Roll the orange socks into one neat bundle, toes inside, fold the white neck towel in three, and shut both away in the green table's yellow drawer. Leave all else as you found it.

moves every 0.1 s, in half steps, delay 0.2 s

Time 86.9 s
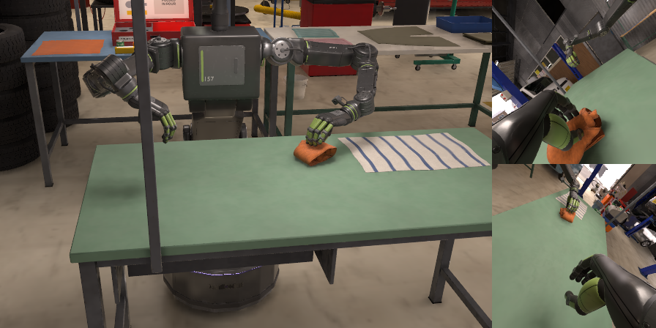C526 R439647594500600500600500510024t516531622i521568624m504572624r487573622l473575609e387624652 L559672648455584469569554547029t515475624i521431626m504431626r487430622l471428610e610624741

R532504544500496500500 L509464511506502491500m500501500
R548506562499496498500e478516514 L507444507512500481500t500499500
R556508571499496498500e481514512 L492438498517502471500
R551508567500494500500 L471446483521504466500e501556457
R551508563502494499500 L460456466521502466500e496578418
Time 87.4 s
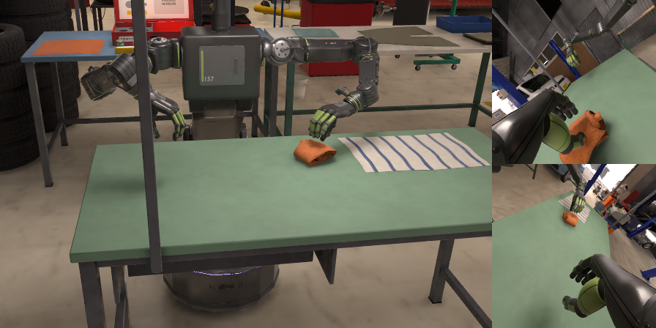C526 R446648604500600500599500512036t515521624i521572625m504573625r487573622l473575609e383627654 L562664650461588473573547549037t515479624i521428625m504427625r487427622l472425609e610617743

R554508565502496499500 L445470445515504474500e483582381
R559510572502494499500 L427486432508510483500
R561508575500494500500 L416494430504514488500
R562508577500494500500 L414496429503514489500
R560508578500494500500 L415496431503514489500
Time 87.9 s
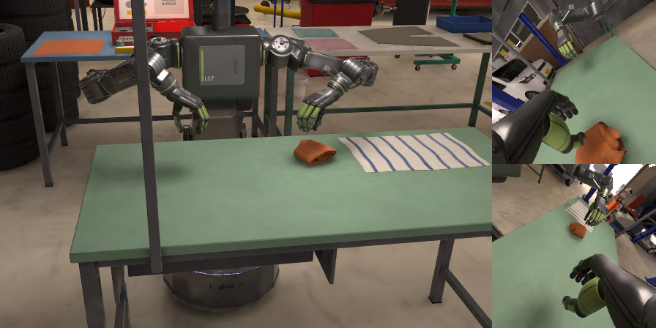C526 R460650620500600500599500516036t515521624i521572626m504573625r487573622l473575609e382630655 L552655641481598488584522550036t515479624i521428625m504427625r487427622l472425609e607635719

R559510576502494499500 L415498431503514489500
R561508575501494497500 L415500431503514489500
R561508575499494498500 L415500431503514489500
R562508577500494500500e541500482 L415498431503516489500
R560508574500494500500 L418498436504514491500
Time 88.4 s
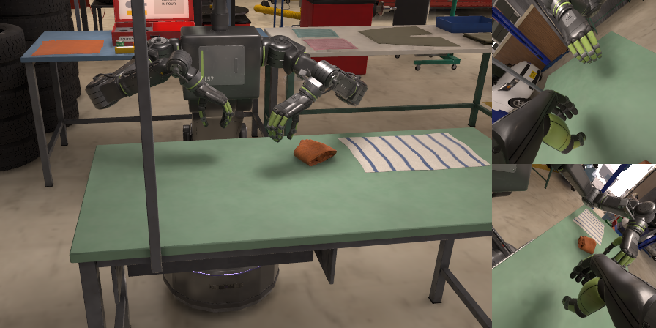C526 R478653643500600500597500522036t515521624i521572626m504573625r487573622l473575609e389633653 L527656619491600496592510538036t515479624i521428625m504427625r487427622l472425609e589640687

R547506560 L433498450502512492500
R531504542502496499500 L455498465501508494500
R516500523 L478498483
L493498497
L499498503497500499500
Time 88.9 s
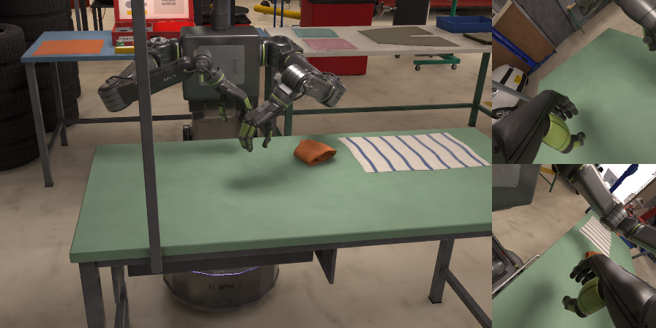C526 R492656659500600500596500527036t515521624i521572626m504573625r487573622l473575609e399633648 L509656604500600500596500527036t515479624i521428625m504427625r487427622l472425609e567633668

hold
L501498502500500500500
hold
L498498501
hold
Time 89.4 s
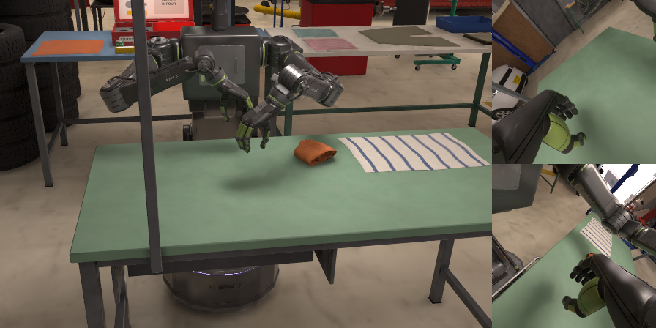C526 R492656660500600501596500527036t515521624i521572626m504573625r487573622l473575609e400634648 L508656603500600499596500526036t515479624i521428625m504427625r487427622l472425609e566633667

hold
B500502500
B499507499
B498515498
B497522497
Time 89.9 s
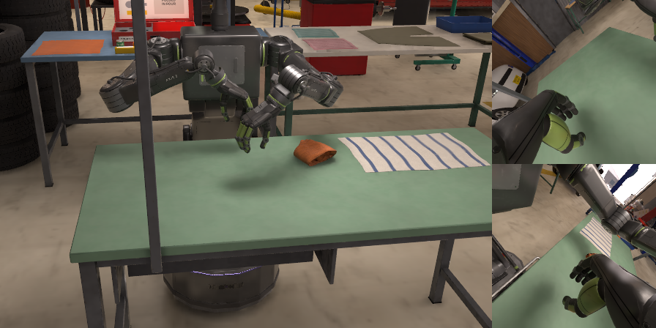C526 R492656660500600501596500527036t515521624i521572626m504573625r487573622l473575609e400634648 L508656603500600500596500526036t515479624i521428625m504427625r487427622l472425609e566633667

R508498505498500501500 B496529497
B495536496
B494543495
B493548494
B492553493
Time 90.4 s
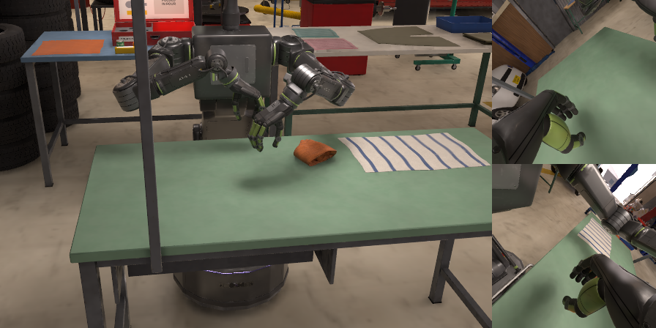C526 R504656663500600500596500526036t515521624i521572626m504573625r487573622l473575609e412634652 L519656606500600500597500525036t515479624i521428625m504427625r487427622l472425609e579633670

B492557493
B492561493
B491564492
B491567491
B491568492
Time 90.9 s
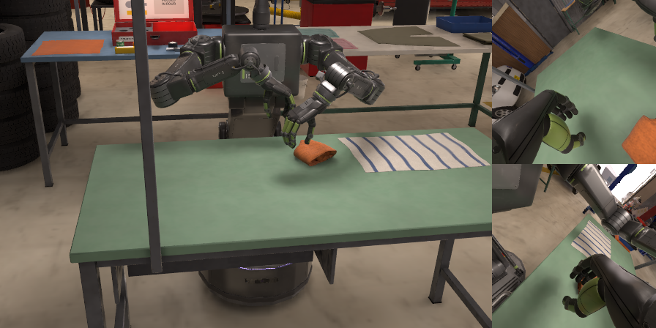C526 R531656670500600500597500524036t515521624i521572626m504573625r487573622l473575609e438634662 L545656613500600500597500523036t515479624i521428625m504427625r487427622l472425609e605633675

B491569492
B491569492
B491567491
B491565492
B491564492
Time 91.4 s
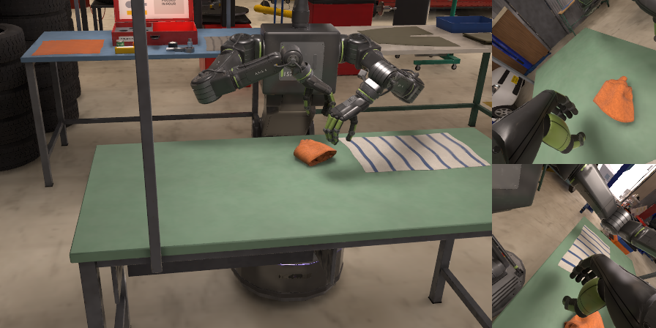C526 R565656678500600500598500521036t515521624i521572626m504573625r487573622l473575609e472634672 L577656620500600500598500520036t515479624i521428625m504427625r487427622l472425609e639633680

B492561493
B492557493
B493552494
B493547494
B494541495
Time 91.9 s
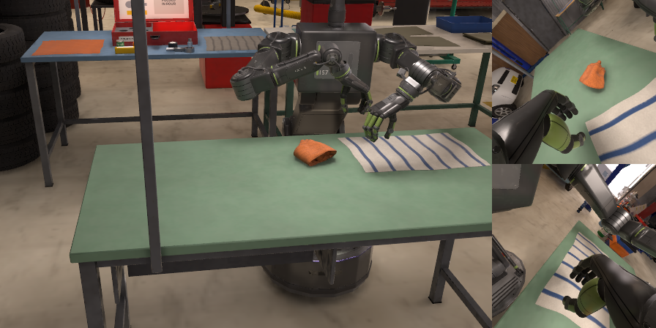C526 R594656684500600500598500518036t515521624i521572626m504573625r487573622l473575609e503634681 L604656625500600500599500517036t515479624i521428625m504427625r487427622l472425609e671633684

B495535495
B496528497
B497521498
B498514498
B499506499
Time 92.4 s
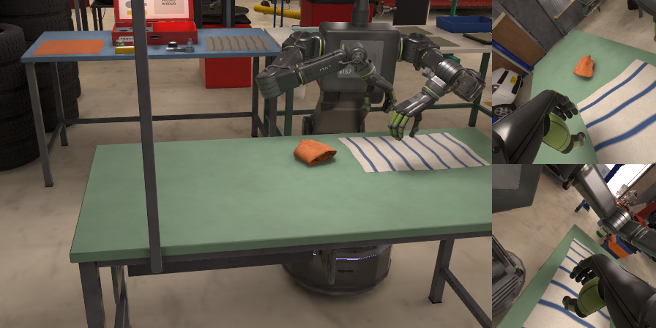C526 R616656688500600500599500516036t515521624i521572626m504573625r487573622l473575609e523634686 L626656629500600500599500515036t515479624i521428625m504427625r487427622l472425609e690633686

hold
hold
hold
hold
R504514502 L504514502
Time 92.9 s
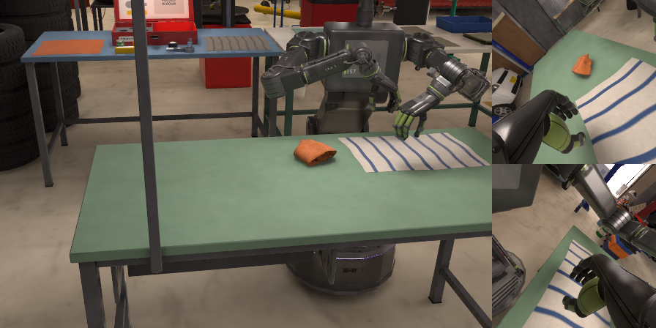C526 R619656688500600500599500516036t515521624i521572626m504573625r487573622l473575609e526634687 L628656629500600500599500515036t515479624i521428625m504427625r487427622l472425609e693633686

R503534501 L504532502
R502556499 L503552501
R502570499 L503566501
R503578501 L504574502500498500500
R503576501 L506572501
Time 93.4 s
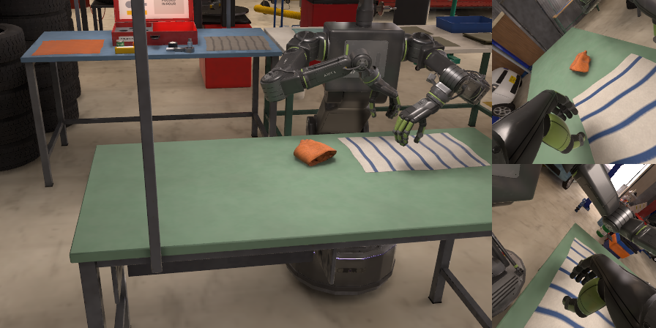C526 R620663688500600500599500516036t515521624i521572626m504573625r487573622l473575609e526638688 L629663629500600499599500515036t515479624i521428625m504427625r487427622l472425609e694637687

R503558501 L504556502
R501540502 L501538502500500500500
R498524501 L498524501
R498516501 L499516503
L499506503
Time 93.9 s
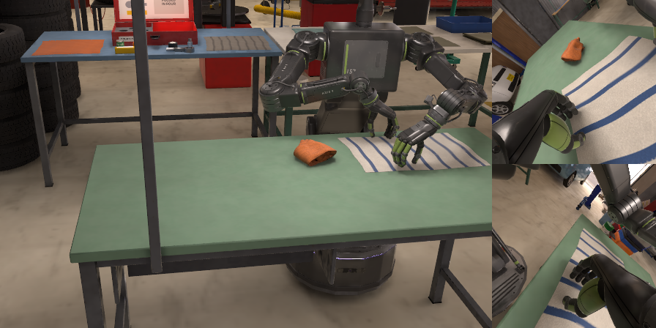C526 R621680688500600500599500516036t515521624i521572626m504573625r487573622l473575609e525647692 L630680629500600500599500516036t515479624i521428625m504427625r487427622l472425609e695645690

hold
Lt500499500
Rt500501500
Rt500505500i500495500m500496500r500494500l500495500 Lt500495500i500504500m500504500r500505500l500505500
R498504501 L500504500
Rm500496500r500494500l500495500 L502504499r500505500l500505500
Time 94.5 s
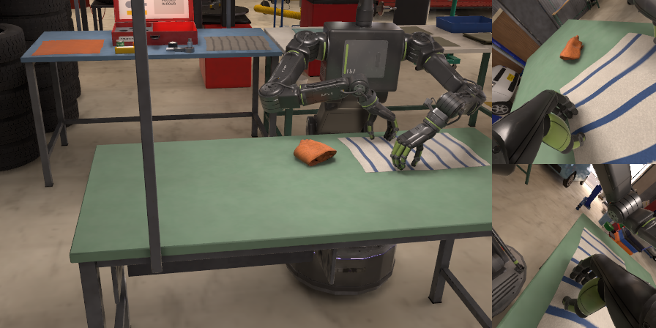C526 R621681688501600500599499516037t515521624i521572625m504573625r487573622l473575609e525648693 L630681629500600499599500516036t515479624i521428625m504428625r487427622l472425609e695646691

Rt500504500i500495500m500496500r500494500l500495500 Lt500496500i500504500m500504500r500505500l500505500
Rt500504500i500495500m500496500r500494500l500495500 L499504503t500496500i500504500m500504500r500505500l500505500
Rt500504500i500495500m500496500r500494499l500495500 L500504504t500496500i500504500r500505500l500505500
Rt500504500i500495500m500496500r500494499l500495500 Lt500495500i500504500m500504500r500505500l500505500
Rt500505500i500495500m500496500r500494500l500495500 Lt500495500i500504500m500504500r500505500l501505500
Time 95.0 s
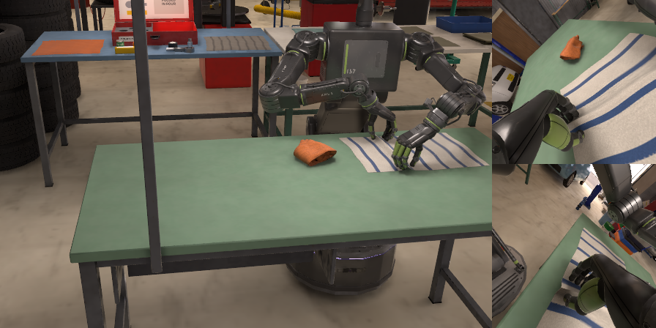C526 R621681688500600500599500516024t515526624i521565625m504566625r487562622l472566609e525648693 L630681629500600499599500515025t515474624i521435625m504434625r487435622l472434609e694646691

Rt500505500i500495500m500496500l500495500 Lt500495500i500504500r500505500l501505500
Rt500505500i500495500m500496500r500495500l500495500 Lt500495500i500504500m500504500r500505500l500505500
Rt500505500i500495500m500496500r500494500l500495500 Lt500495500i500504500m500504501r500505500l500505500
R499504503t500505500i500495500m500496500r500494500l500495500 Lt500494500i500505500m500504501r500505500l500505500
Rt500505500i500495500m500496500r500495500l500495500 Lt500494500i500505500m500505500r500505500l500505500
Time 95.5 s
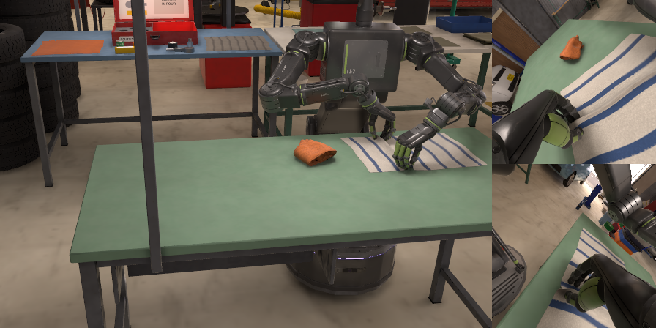C526 R621681688500600500599500516014t515531624i521559625m504560625r487555622l472559609e525648693 L630681629500600499599500516016t515470625i521439625m504439625r487442622l473440609e695646691

Rt500506500i500495500m500496500r500495500l500495500 Lt500493500i500505500m500505500r500505500l500505500
Rt500506500i500494500m500496501l501494500 Lt500497499i500505500m500506500r500505500l500505500
Rt500506500i500494499m500496501 Li500505500m500506500r500505500l500505500
R498502501t500503499i500494498m500495500 L501502502i500506499m500506499
R499488503m500494499 L501488502i500506498m500501499
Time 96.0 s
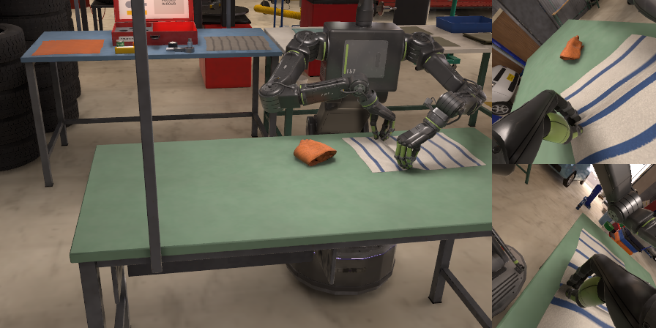C526 R621681688500600500599500516002t515537625i521552626m504554626r487547622l472551610e525648693 L630681629500600499599500516005t515466625i521447626m504445626r487450622l472449609e695646691

R499470503t501511497i499494498m500497498 L501470502t501484495i500508497m500503498
R500458504t503526490i499488495m500495496 L501456502t502471488i499513494m501506496
R500458504t505538482i498481491m501492494 L499458503t504461480i498519490m501510495
R500474504t506541478i497478489m501489494 L499474503t504463481
R499490503
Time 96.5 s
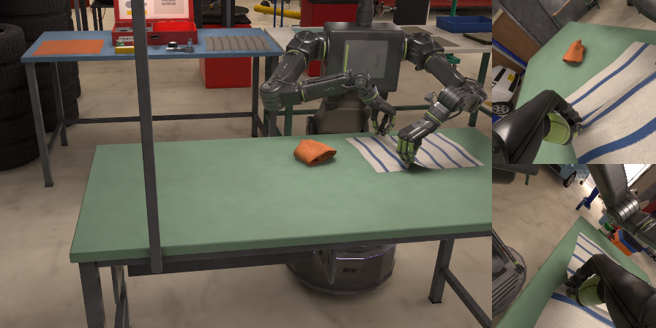C526 R621675688500600500599500516000t514538625i522550626m504552625r487547622l473549609e525646691 L630675629500600500599500516000t516462624i522450625m504449624r487453622l472452609e695644690

hold
Lt504465481i498522489m501510495
hold
R499496503 L501494502i498523489
R499478503 L501476502e501484494
R499454503 L500454500e502472492
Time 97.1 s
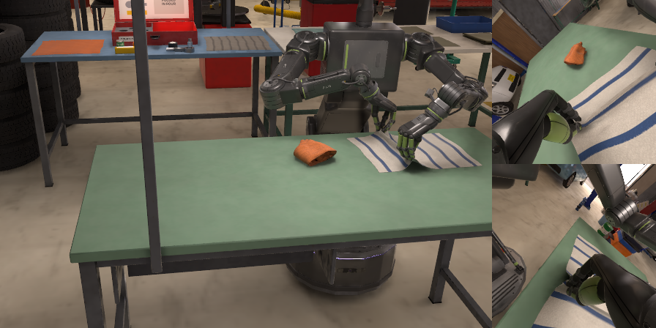C526 R621673687500600500599500516000t514540625i522550626m504553626r487547622l473549609e525644691 L630673630500600500599500515000t516460624i521448626m504450624r487453622l472452609e695643689

R496430505 L495428503
R490410506 L490410506
R485400509e499440487 L485400507
R483400511e500438488 L484398508
R483402511e499444491 L482398509
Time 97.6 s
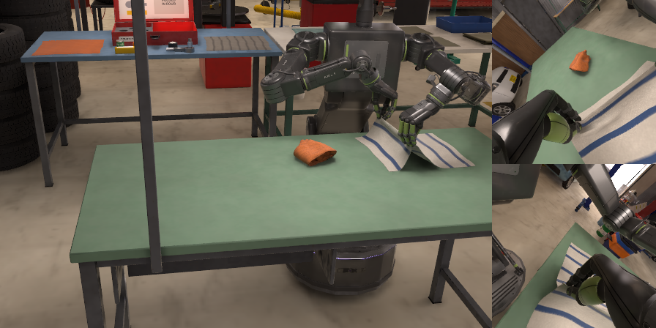C526 R620662688500600500599500516000t514540625i522551626m504552626r487547622l473549609e526637688 L629662630500600500599500516000t516460624i521448626m504450624r487453622l472452609e695635687

R483402511e499444494 L482400509
R481400512 L481400507
R481402512 L481400507
R483402511 L482400509
R483404511 L484400508
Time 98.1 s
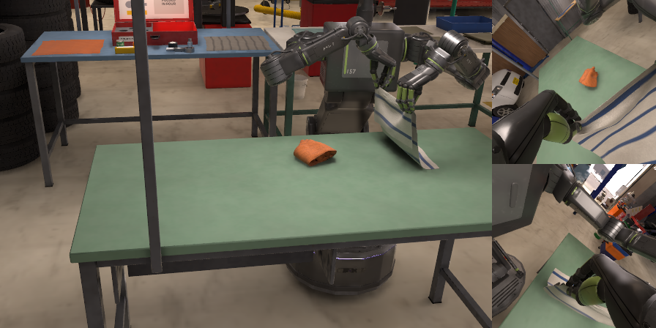C526 R615633689500600500599500516000t514540625i522551626m504552626r487547622l473549609e526620686 L624633632500600500599500516000t516460624i521447626m504450625r487453622l472452609e689620683

R490414511 L491412508
R500432512 L501430509499500498500
R518472510 L519472507
R536516508 L535514507
R546542507 L547540504
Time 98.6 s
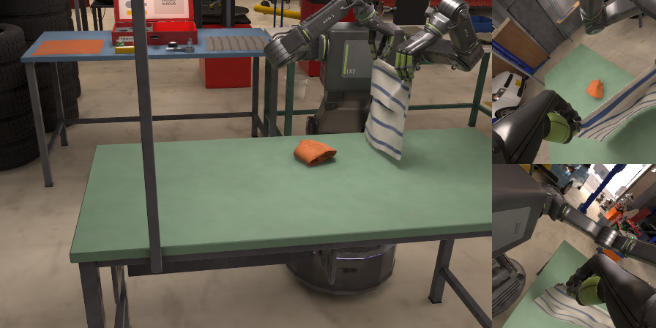C526 R612609692500600500599500516000t514540625i522551626m504552626r487547622l473549609e529606686 L621610634500600500599500515000t516460624i521447626m504450625r487453622l472452609e681605683

R552552508 L551548506e556540510
R553558509 L552554508
R552562512 L555558508
R554562511 L555560508
R554562511e530524491 L555560508
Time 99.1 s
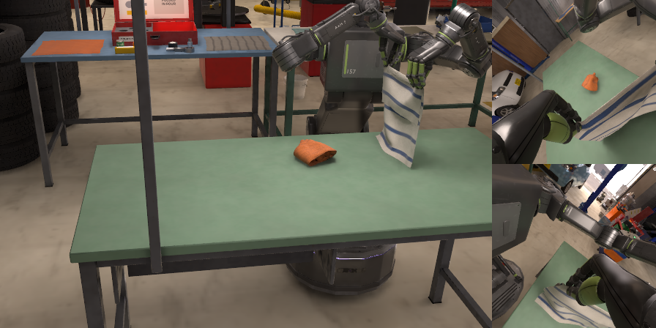C526 R623619693499600500599501516000t514540625i522551626m504552626r487547622l473549609e536609683 L632619636500600500599500515000t516460624i521447626m504450625r487453622l472452609e693613685

R554564511 L555560508
R554564511 L553558509
R554562511 L553558509
R554562511 L552560508
R553564509 L552560508
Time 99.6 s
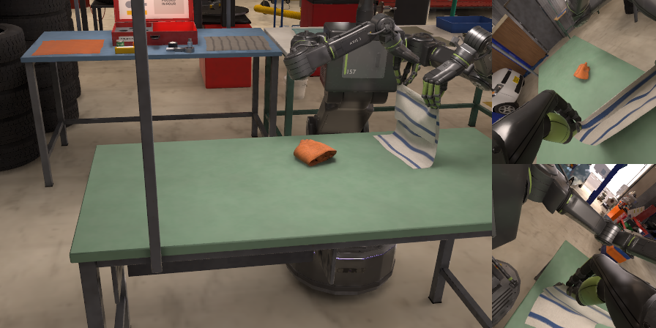C526 R637635696499600500599501516000t514540625i522551626m504552626r487547622l473549609e546616680 L647635638500600500599500515000t516460624i521447626m504450625r487453622l472452609e706626691

R546562509 L546558507
R513554506 L514550503e516524518
R476546499 L476542499500500500500e497516502
R447538495 L448534492500500500500
R437534494 L438530491
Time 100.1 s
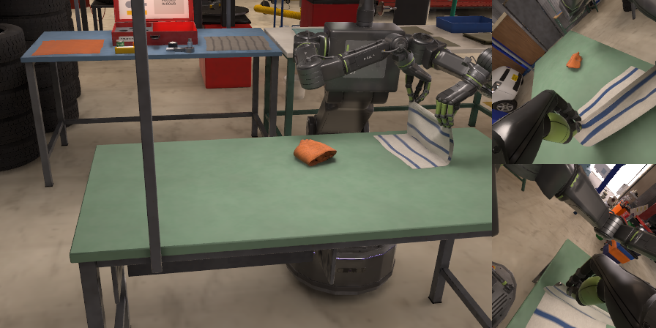C526 R649651698499600500599501516000t514540625i522551626m504552626r487547622l473549609e554624679 L658651640500600500599500516000t516460624i521447626m504450625r487453622l472452609e715635698

R440532495 L441530492
R447534495 L446532493
R456540497 L455536495
R460544496 L462542495
R465546496 L465544496
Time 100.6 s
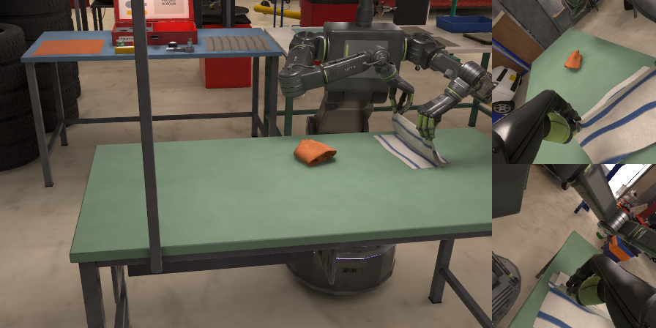C526 R635660695500600500599500516000t514540625i522551626m504552626r487547622l473549609e539631683 L644661638500600500599500515000t516460624i521447626m504450625r487453622l472452609e708639695

R465548496 L465546496
R465548496 L465544496
R466544498 L467542497
R471536499 L473534498
R479526501 L480524498
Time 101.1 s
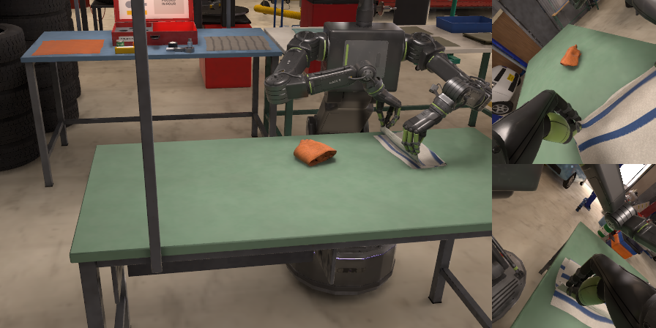C526 R626672694500600500599500516000t514540625i522551626m504552625r487547622l473549609e528639688 L635672636500600500599500516000t516460624i521447626m504450625r487453622l472452609e702645693

R491512501 L490512499
R498502501
hold
hold
hold
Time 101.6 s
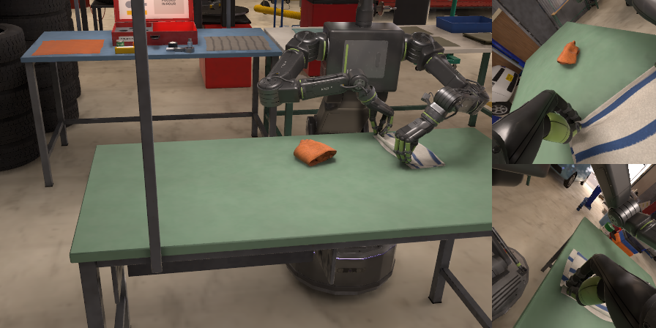C526 R620679693500600500599500516000t514540625i522550626m504552625r487547622l473549609e523642691 L630679635501600500599499515000t516460624i521447626m504450625r487453622l472452609e698647693

R498498501t506538479r500500499 L498496501i498523489m501509495l500499500
R497496502t504527487i498487494m501496497r500506500l498505501 Lt502479490i499512495m501500498r499492501l498493501
R497496502t502504496i499505499m500508499r500512501l498513501 L496494500t500506499i500489500m500488500r499480502l497479502
R494494501t501486500i499515501m500515500r500519500l499520501 L493494500t499526501i500478500m500470501r498470502l499471501
R490494499t501483500i499518499m500516500r500514500l500515500 L490494499t499531501i500475499m500472501r500474499l502473499
R487490498t501481501i500516499m500512500r501508499l501507499 L488490500t499527501i500480499m500481500r502485498
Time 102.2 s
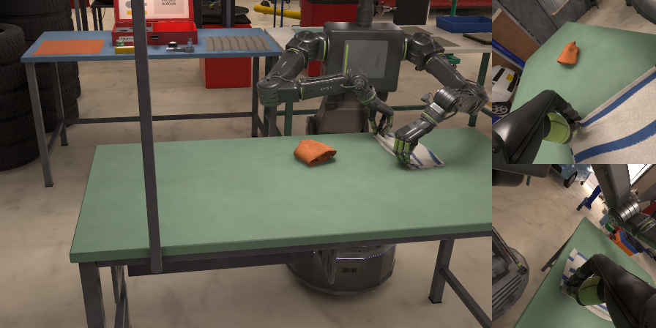C526 R620679693500600500599500516000t514540624i521552626m504554625r487552622l471553610e523642692 L629679635500600500599500516000t516459623i521445626m504446624r487446623l470444611e698647693

R491482501t500492500i500507499m500505500r500506500l501505499e490482499 L492482503t500510500i500489499r502492498l502492498
R496470500t500498500l501504499e497478495 L498472504500498500500i500496500
R498454501 L500462504500488500500t500498500
R494442499500502500500 L502458503500476500500
R479440489498506497500t500501500m500499500 L504466507500460500500
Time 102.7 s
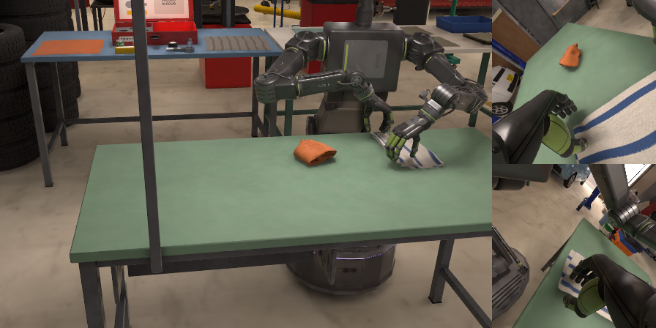C526 R618675693500600500599500516032t515523624i521570625m504570625r487569622l472570610e520639692 L627675635500600500599500516055t515489624i521419625m504419625r488419622l472417609e697646691

R462444477496514490500 L507476512500446500500
R440460460495524484500 L511484514500440500500e537496517
R423476444495532480500 L515486517500438500500
R416484437495536477500 L517488520500440500500
R415486435494538475500 L519492523500440500500
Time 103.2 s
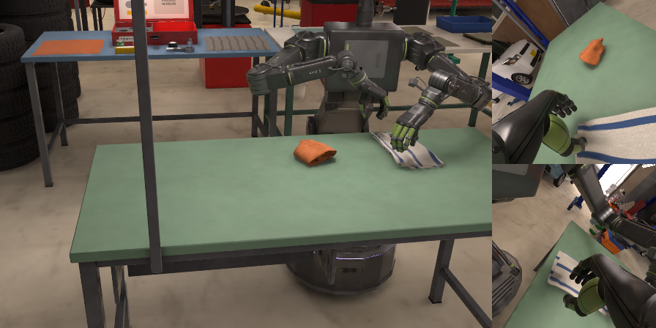C526 R610661687507600497600494505030t515524624i521570625m504569625r487570622l472572609e511634696 L629668637500600500585500553054t515488624i521419626m504419625r488418622l472416609e704644694

R415488435492538476500 L520494521500438500500
R416488437493536478500 L519496519500440500500
R417488438493536478500 L517496516500440500500
R419488437493536478500e461486569 L515496517501440502500
R419488437493536478500e470482558 L515496517501440502500
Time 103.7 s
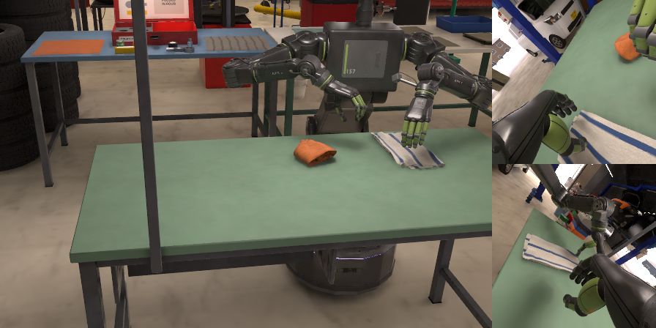C526 R588658669526596487592472472030t515524624i521570625m504569625r487570622l472572609e491634719 L634666642500600500543500590054t515488624i521419626m504419625r488418622l472416609e708644697

R423488440493534478500 L515498517500442500500
R436490450494528483500 L513496513500452500500
R455492465494522487500 L509496511500466500500
R478496483 L506498506500482500500
R495496496499504498500
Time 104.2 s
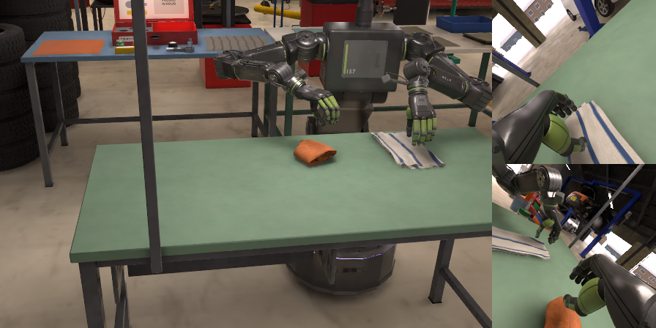C526 R567655651538588471571453448030t515524624i521570625m504569625r487570622l472572609e483631734 L637666646500600500492500600054t515488624i521419626m504419625r488418622l472416609e703645694

hold
hold
hold
hold
hold
L504498502
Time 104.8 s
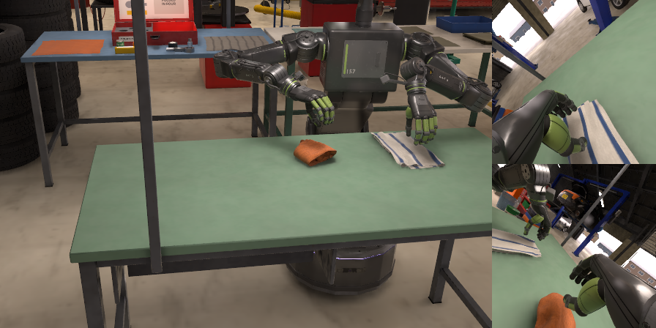C526 R564655649539587468567450445030t515524624i521570625m504569625r487570622l472572609e483631735 L638666647500600500484500599054t515488624i521419626m504419625r488418622l472416609e702646694

hold
hold
hold
L506512499
L510530496
L513548494
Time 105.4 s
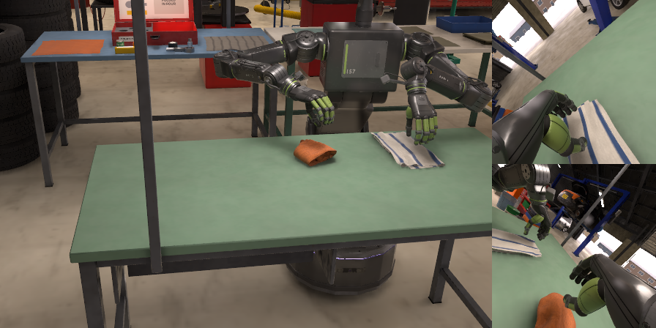C526 R564655649538587468567450445030t515524624i521570625m504569625r487570622l472572609e483631735 L638666647500600500484500599054t515488624i521419626m504419625r488418622l472416609e702646694

L516554495
L512548497e514514515
L504532500500502500500
L501520502
L501512502500500500500
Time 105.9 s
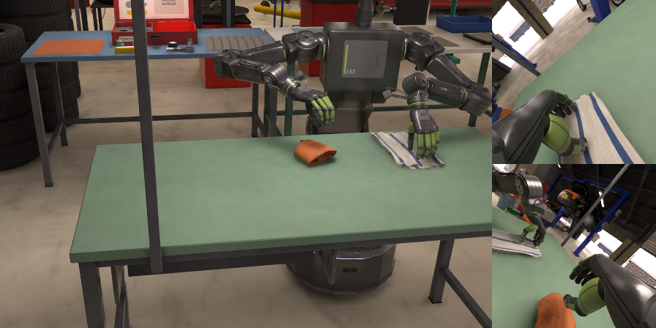C526 R564655649538587468567450445030t515524624i521570625m504569625r487570622l472572609e483631735 L641679645500600500485500599054t515488624i521419626m504419625r488418622l472416609e705650698

L503506501
hold
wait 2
L501502502t500495500i500505500m500504501r500505500l500506500
L501504502
L502504503t500495500i500505500m500505500r500505500l500506500
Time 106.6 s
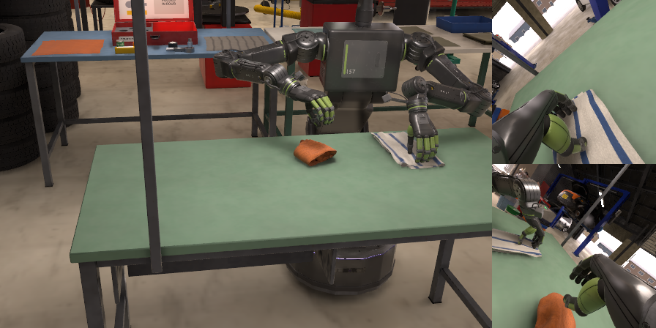C526 R564655649538587468567450445030t515524624i521570625m504569625r487570622l472572609e483631735 L641681645500600500485500599053t515488624i521419626m504419625r488418622l472416609e706652699

Lt500496500i500505500m500505500r500505500l500506500
Lt500496500i500505500m500505500r500505500l500506500
Lt500496500i500506500m500505500r500505500l500506500
Lt500496500i500506500m500505500r500505500l500506500
Lt500496500i500506500m500505500r500505500l500505500
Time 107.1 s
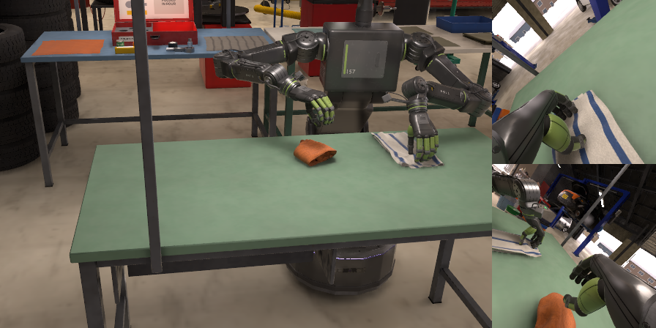C526 R564655649538587468567450445030t515524624i521570625m504569625r487570622l472572609e483631735 L641681645500600499485501599042t515482624i521425626m504425625r488425622l472426609e706652699

Lt500496500i500506500m500505500r500505500l500505500
Lt500495500i500506500m500505500r500505500l500505500
Lt500495500i500506500m500505500r500505500l500505500
Lt500495500i500506500m500505500r500505500l500505500
Lt500494500i500506500m500505500r500505500l500505500
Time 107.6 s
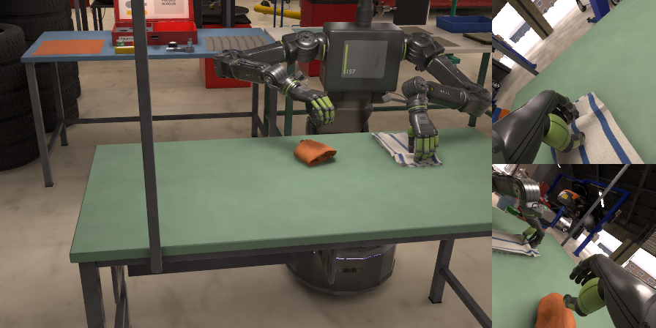C526 R564655649538587468567450445030t515524624i521570625m504569625r487570622l472572609e483631735 L641681645500600499485501599030t515478625i521433626m504433625r488433622l472434609e706652699

Lt500494500i500506500m500505500r500505500l501505500
Lt500494500i500507500m500505500r500505500l501505500
Lt500494500i500507500m500505500r500505500l500505500
Lt500493499i500507499m500505500r500506500l500505500
Lt500493499i500508499m500505500r500506500l500505500
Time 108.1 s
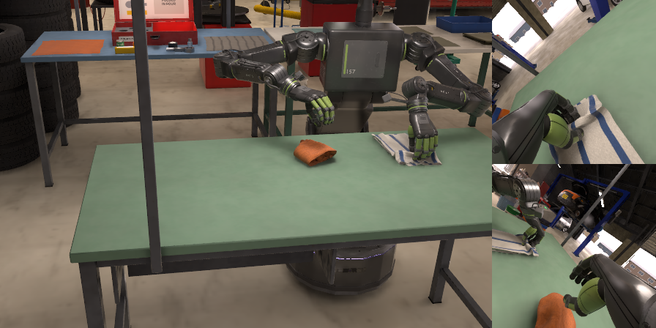C526 R564655649538587468567450445030t515524624i521570625m504569625r487570622l472572609e483631735 L641681645500600499485501599016t515471625i521440626m504440625r488441622l473442609e706652699

Lt500492500i500508499m500505500r500506500l500505500
Lt501493500m500505500r500506500l500505500
Lt501498499i500502499m500506500r500506499
L502504503m500506499
L501492506500500500500t501495498i499502499
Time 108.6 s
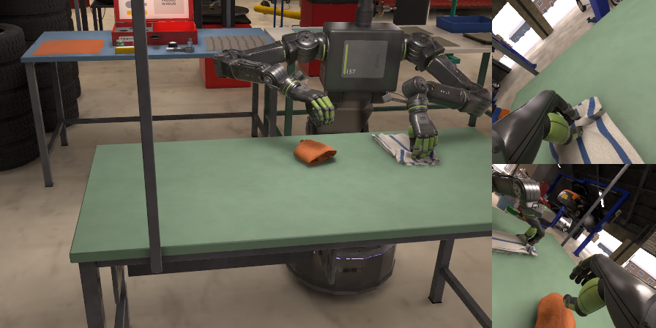C526 R564655649538587468567450445030t515524624i521570625m504569625r487570622l472572609e483631735 L641681645500600500485500599006t514467626i522447626m504446626r488449622l472449609e706652699

L501476509t502477494i499510496m500503497
L500454514497500499500t504464487i498516493m501506496
L499436517494500499500t505456479i498521490m501509494
L499432517494500499500
L501432516496500500500t504458478i496522489e498466485
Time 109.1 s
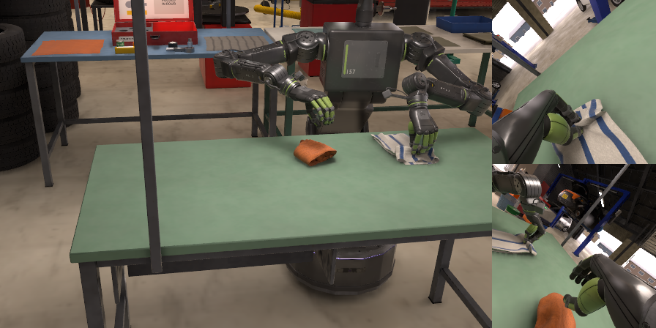C526 R564655649538587468567450445030t515524624i521570625m504569625r487570622l472572609e483631735 L641676646500600499485501599001t516466625i522451625m504449625r487452622l472451609e706650698

L501434516496500500500e504448483
L501436516494500499500e508436483
L500446514e508440486
L501460509497500499500e506450491
L501478506e505472497
